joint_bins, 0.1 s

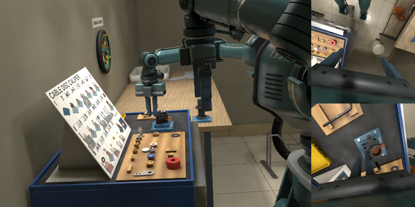R joints 87 71 -88 96 89 -89 -48, 453 -406 63, 0 0 -100, -96 29 0, 12. L joints 132 51 -98 120 -55 98 -110, 326 183 263, 0 0 -100, 0 100 0, 110. Torso joints 464. Base. Camera 419 953 466, 1 -97 -26, -100 1 -8

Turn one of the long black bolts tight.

128 126 128 126 128 128 128 30 128 128 128 128 128 128 128 255 128 128 128 128
